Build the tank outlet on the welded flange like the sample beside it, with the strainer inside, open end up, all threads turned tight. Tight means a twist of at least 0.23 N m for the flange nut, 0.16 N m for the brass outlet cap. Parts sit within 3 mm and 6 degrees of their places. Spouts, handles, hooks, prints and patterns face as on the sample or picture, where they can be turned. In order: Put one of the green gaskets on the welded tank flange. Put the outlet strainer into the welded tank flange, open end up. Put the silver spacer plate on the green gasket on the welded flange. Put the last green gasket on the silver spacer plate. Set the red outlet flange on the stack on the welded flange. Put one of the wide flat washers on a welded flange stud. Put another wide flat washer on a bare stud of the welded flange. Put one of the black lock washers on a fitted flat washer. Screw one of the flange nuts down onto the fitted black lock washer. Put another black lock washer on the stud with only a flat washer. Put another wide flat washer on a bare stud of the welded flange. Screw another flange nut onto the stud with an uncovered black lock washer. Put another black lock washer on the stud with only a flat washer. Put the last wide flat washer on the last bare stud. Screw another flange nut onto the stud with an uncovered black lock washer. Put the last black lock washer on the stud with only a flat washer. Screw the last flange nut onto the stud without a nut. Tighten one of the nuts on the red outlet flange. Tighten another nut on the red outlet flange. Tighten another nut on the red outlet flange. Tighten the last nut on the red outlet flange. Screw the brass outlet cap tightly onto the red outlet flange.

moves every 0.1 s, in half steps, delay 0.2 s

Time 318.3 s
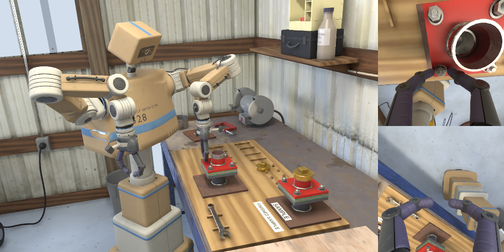C518 R445624505500600500422500562024t500479630i500520630e394540490 L510651594500600500518500402024t500521646i500480646e542556628

L501498504500500500500
Lt500495500i500505500
L501498504500500502500
hold
Lt500495500i500505500
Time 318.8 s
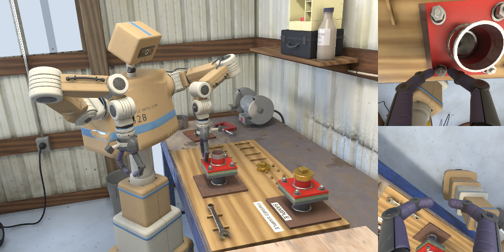C518 R445624505500600500422500562024t500479630i500520630e394540490 L510651594500600500519500402020t500518646i500481646e542557628

Lt500501500i500505500
Lt500499500i500501500
Lt500491496i500513494
L498498502500504500500t500481491i500525487
L498498502500512500500t500475487i500533480
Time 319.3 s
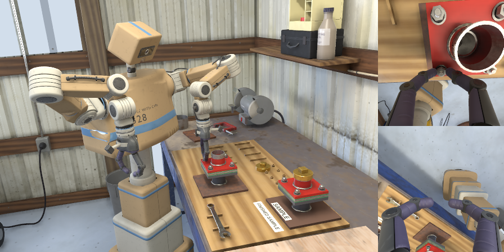C518 R445624505500600500422500562024t500479630i500520630e394540490 L510651594500600500519500402013t500516646i500486647e542557628

L498498502500518500500
L498498502498518500500
L499496504498518500500
L499496504500520500500
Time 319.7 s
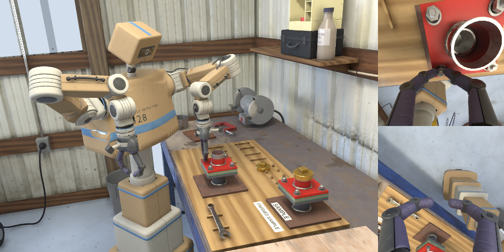C518 R445624505500600500422500562024t500479630i500520630e394540490 L510651594500600500508500400010t500514645i500487646e542557628

L498498502500520500500
L498498502500520500500
L499496504500516500500
hold
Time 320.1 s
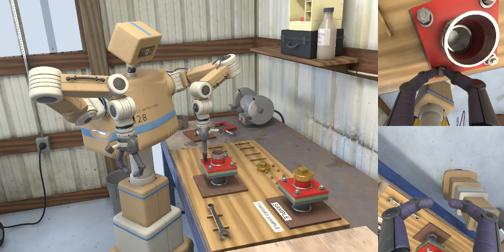C518 R445624505500600500422500562024t500479630i500520630e394540490 L510651594500600500494500400011t500514645i500487646e542556628

hold
L499498504500510500500
L499498504500518500500
L499498504500514500500
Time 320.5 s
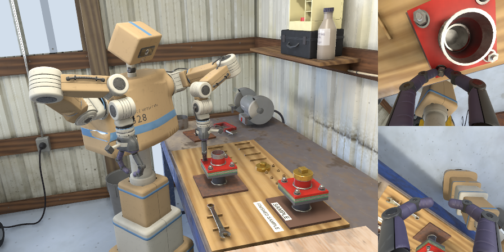C518 R445624505500600500422500562024t500479630i500520630e394540490 L510651594500600500489500401011t500514645i500487646e542556628

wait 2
Lt500482492i500526487
Lt500494498i500509497
Lt500501500i500499500
L500498502t500503500i500497500
L500498502t500503500i500496500
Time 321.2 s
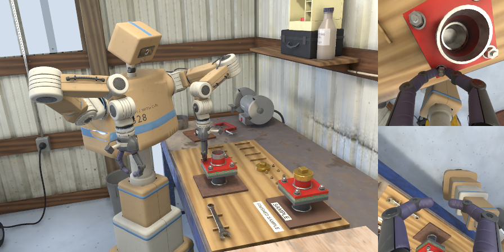C518 R445624505500600500422500562024t500479630i500520630e394540490 L509651594500600500484500401014t500516646i500486646e542556628

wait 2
Lt500501500i500498500
Lt500501500i500498500
Lt500502500
L499498504498494500500
L498496502498468500500
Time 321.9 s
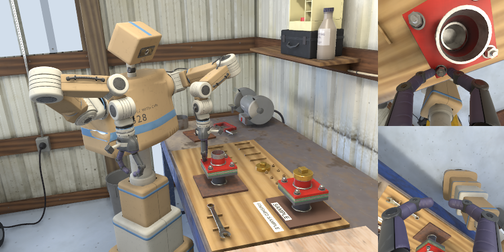C518 R445624505500600500422500562024t500479630i500520630e394540490 L510651594500600500483500401022t500520646i500481646e542556628

L498496502500442500500
L498498502500456500500
hold
L501498504500498500500
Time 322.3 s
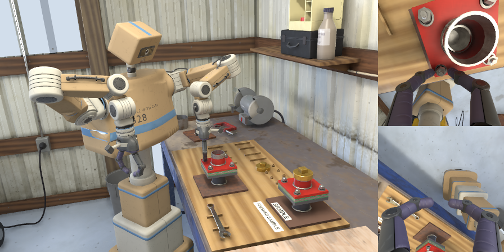C518 R445624505500600500422500562024t500479630i500520630e394540490 L509651594499600500510500400024t500521646i500480646e542557629

hold
Lt500495500i500504500
L500498502500500498500
Lt500495500
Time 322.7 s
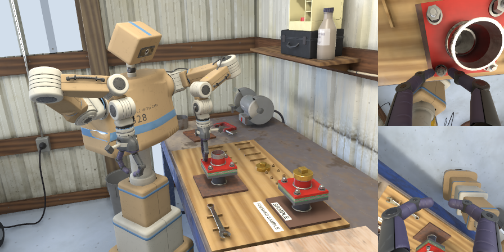C518 R445624505500600500422500562024t500479630i500520630e394540490 L509651594499600500513500401023t500520646i500481646e543557629

Lt500495500i500504500
Lt500495500i500504500
Lt500499500i500500501
Lt500491496i500513495
Lt500483491i500526487
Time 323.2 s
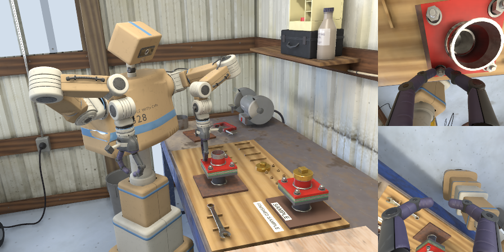C518 R445624505500600500422500562024t500479630i500520630e394540490 L510651593500600500513500401014t500515646i500484647e542557628

L499498504500508500500t500476487i500534480
L499498504500514500500
L501496504500518500500t500476488i500533481
L501496504500518500500
L499496504500518500500
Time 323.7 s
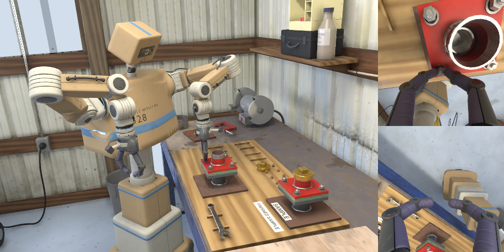C518 R445624505500600500422500562024t500479630i500520630e394540490 L510651594500600500504500400011t500513645i500486646e542557628

L499496504500518500500e496492499
L499496504500520500500
L499496504500518500500
L499496504500512500500
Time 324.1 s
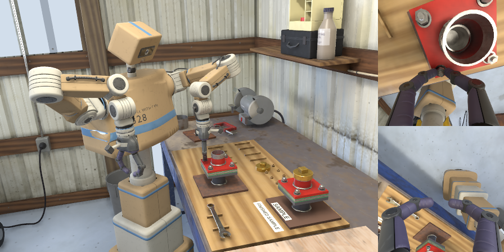C518 R445624505500600500422500562024t500479630i500520630e394540490 L510651594500600500491500400011t500514646i500486646e542556628

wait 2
L499498504t500481491i500526487
Lt500493498i500509497
Lt500501500i500499500
Lt500503500i500497500
Lt500504500i500495500
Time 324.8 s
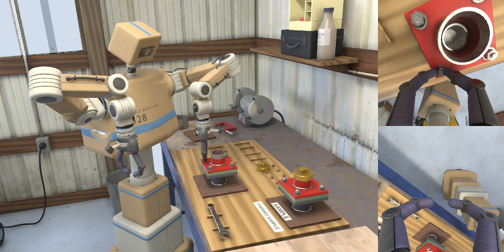C518 R445624505500600500422500562024t500479630i500520630e394540490 L510651594500600500487500401013t500515646i500485646e542556628

hold
Li500498500
Lt500502500
L500494502i500499500
